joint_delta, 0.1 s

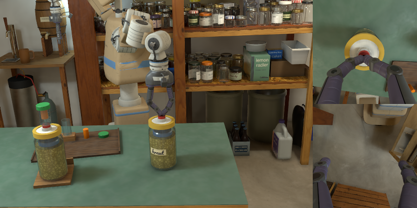R joints 154 23 -123 104 -74 53 72, 341 -228 297, 0 0 -100, 0 100 0, 126, tips 0 -74 146, 0 74 147. L joints 9 119 -78 40 -62 70 -143, -10 786 202, 1 1 -100, 100 1 1, 0, tips 0 4 145, 0 -8 146. Torso joints 474. Base. Camera 223 1935 668, -18 -92 -35, -98 20 -5

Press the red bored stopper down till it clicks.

R502498501498498503499500 L504480487500525503519500t500492497i500514495 T499 B500500500
